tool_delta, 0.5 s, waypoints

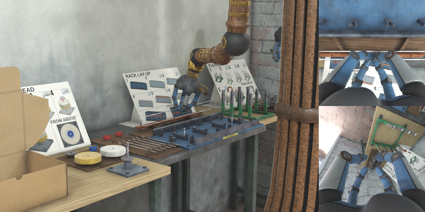R 642 225 2465, -6 95 32, -29 -32 90, 44, tips 0 -32 179, 31 0 178, 0 31 178, -31 0 178. L 108 455 2307, -27 93 25, 1 26 -97, 6, tips 0 13 178, 12 0 178, 0 -13 178, -12 0 178. Base. Camera 1353, 0 19 98, 100 0 0

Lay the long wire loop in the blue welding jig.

R500500500500500500499t500499499i500500500m500500500r500500500 L540538442498501500494t500492495i487500492m500513492r513500492 B500500500
